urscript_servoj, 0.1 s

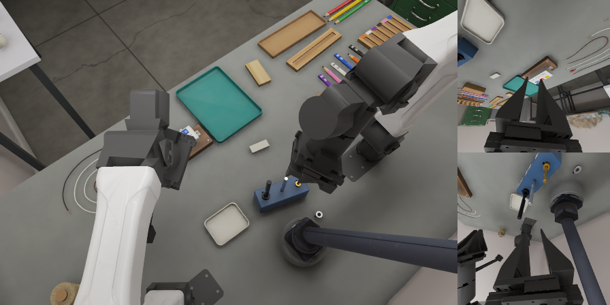R joints 83 -23 113 56 83 -36, 96 -34 983, -6 56 -83, -86 -45 -24, 26. L joints 38 -19 115 61 88 -19, 254 158 949, 28 -27 -92, 83 55 9, 22. Camera -17 199 1557, 36 -25 -90, -62 -78 -3
servoj([1.4520, -0.4013, 1.9735, 0.9831, 1.4410, -0.6362]) # right
rq_move(167) # right
servoj([0.6651, -0.3356, 2.0012, 1.0726, 1.5314, -0.3297]) # left
rq_move(180) # left

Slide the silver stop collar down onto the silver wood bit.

servoj([1.6394, -0.3963, 1.9725, 1.0522, 1.5574, -0.8037]) # right
